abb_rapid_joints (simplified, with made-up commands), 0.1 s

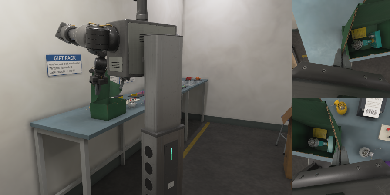R joints 95 37 -112 109 -52 -14 -66, 550 -198 200, 28 22 -93, 69 -72 4, 3. L joints 100 4 -116 119 -70 -16 21, 447 70 199, 26 2 -96, -4 -100 -4, 3. Torso joints 865. Base. Camera -870 781 457, 74 -65 -20, -66 -75 0
T_ROB_R: MoveAbsJ [94.9,37.3,-112.2,109.5,-52.4,-13.7,-65.7], v10, fine, tool0;
T_ROB_R: g_MoveTo 2.6;
T_ROB_L: MoveAbsJ [99.9,3.6,-115.8,118.6,-70.5,-16.5,20.7], v10, fine, tool0;
T_ROB_L: g_MoveTo 2.6;
Set_torso [865.1];
Set_base [0.0,0.0,0.0];

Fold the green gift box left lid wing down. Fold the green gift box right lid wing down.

T_ROB_R: MoveAbsJ [93.3,37.0,-111.7,114.2,-52.5,-21.9,-54.1], v200, fine, tool0;
T_ROB_R: g_MoveTo 4.2;
T_ROB_L: MoveAbsJ [101.4,-1.7,-118.5,116.3,-68.9,-14.7,32.4], v300, fine, tool0;
T_ROB_L: g_MoveTo 4.0;
Set_torso [863.6];
